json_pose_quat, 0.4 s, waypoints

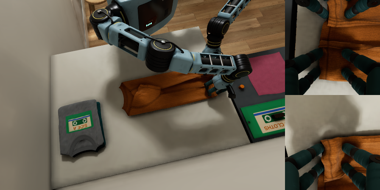R 523 52 16, -3 -7 -100, -41 -91 7, 28, tips 18 -21 131, 19 23 131, -19 23 131, -19 -22 131. L 425 105 25, 37 -23 -90, -41 -91 6, 28, tips 18 22 131, 19 -22 131, -19 -28 131, -19 23 131. Base. Camera 569 -390 754, -30 18 -93, 60 80 -4
{"right": {"position": [0.523, 0.052, 0.016], "rotation": [0.035, 0.977, -0.212, -0.006], "gripper": 0.028, "thumb": [0.018, -0.021, 0.131], "index": [0.019, 0.023, 0.131], "middle": [-0.019, 0.023, 0.131], "ring": [-0.019, -0.022, 0.131]}, "left": {"position": [0.425, 0.105, 0.025], "rotation": [0.076, 0.954, -0.199, 0.211], "gripper": 0.028, "thumb": [0.018, 0.022, 0.131], "index": [0.019, -0.022, 0.131], "middle": [-0.019, -0.028, 0.131], "ring": [-0.019, 0.023, 0.131]}, "base": [0.000, 0.000, 0.000]}

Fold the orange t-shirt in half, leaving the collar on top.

{"right": {"position": [0.521, 0.046, 0.015], "rotation": [0.035, 0.977, -0.212, -0.007], "gripper": 0.013, "thumb": [0.018, -0.013, 0.131], "index": [0.019, 0.015, 0.131], "middle": [-0.019, 0.017, 0.131], "ring": [-0.019, -0.016, 0.131]}, "left": {"position": [0.422, 0.098, 0.021], "rotation": [0.082, 0.954, -0.197, 0.210], "gripper": 0.016, "thumb": [0.018, 0.015, 0.131], "index": [0.019, -0.016, 0.131], "middle": [-0.019, -0.032, 0.131], "ring": [-0.019, 0.016, 0.131]}}
